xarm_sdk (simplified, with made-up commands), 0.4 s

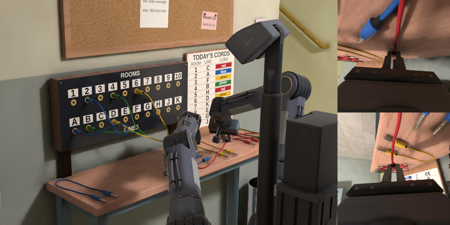R 465 -443 68, 33 -62 -71, 89 46 0, 12. L 610 -340 16, 57 -42 -71, 60 80 0, 13. Base. Camera -698 1009 630, 70 -68 -24, -70 -72 0
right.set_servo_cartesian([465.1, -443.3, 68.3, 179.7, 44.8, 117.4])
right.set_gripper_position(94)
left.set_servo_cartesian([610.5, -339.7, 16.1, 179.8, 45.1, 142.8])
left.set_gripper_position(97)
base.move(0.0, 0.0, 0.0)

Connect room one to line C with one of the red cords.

right.set_servo_cartesian([454.2, -456.0, 90.0, 179.8, 44.7, 129.7])
right.set_gripper_position(0)
left.set_servo_cartesian([597.8, -320.7, 67.0, 179.8, 45.0, 154.9])
left.set_gripper_position(0)
